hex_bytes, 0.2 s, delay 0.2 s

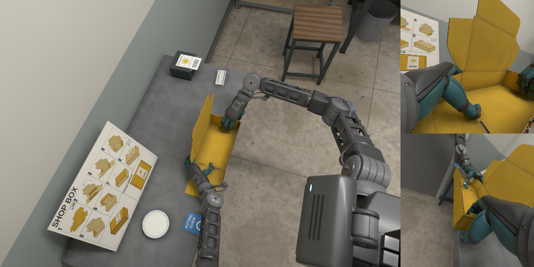R 66 1145 615, -7 100 -6, -69 -9 -72, 41, tips 16 23 124, 21 76 125, 4 81 125, -12 85 121. L -85 1152 440, 16 61 78, 82 36 -45, 68, tips 24 -6 121, 21 -89 125, 4 -89 125, -12 -89 122. Base. Camera 1973, -7 89 45, 100 8 0

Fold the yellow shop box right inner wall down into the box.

7AD80D80A81782A67C9347D86678838088C783880083982F8027B78008008008008008008003B5800800800800800800800800800800800800800800800
